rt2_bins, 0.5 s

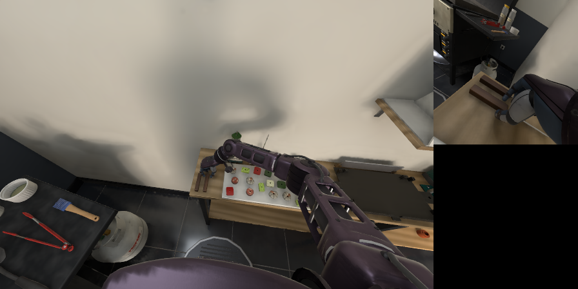R 424 95 23, -23 2 -97, -1 100 2, 11, tips 13 22 104, 13 56 105, 5 36 62, -8 34 56, -18 33 50. Base. Head 8 52. Camera 126 9 648, 61 9 -79, 14 -99 0

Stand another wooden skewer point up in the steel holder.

0 129 125 121 128 128 128 221 128 128 128 128 128 128 128 128 128 128 128 128 128 128 128 128 128 128 128 128
